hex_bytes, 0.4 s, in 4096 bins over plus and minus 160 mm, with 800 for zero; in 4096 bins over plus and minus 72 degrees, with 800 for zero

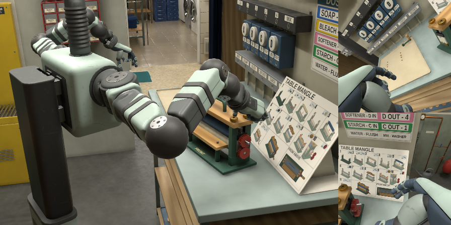R 215 460 1096, -10 72 68, 99 16 -3, 57, tips 12 4 104, 20 74 105, 5 74 105, -8 34 55. L -198 461 1683, 6 100 -3, -84 4 -54, 32, tips 12 -11 105, 18 -81 105, 5 -30 61, -11 -81 102. Base. Camera 1605, -1 38 93, 100 3 0

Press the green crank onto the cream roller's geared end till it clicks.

8058008048008008004C18008008008008008008008008008008008007FA7FC8038008008009A1800800800800800800800800800800800800B53C2A8DA
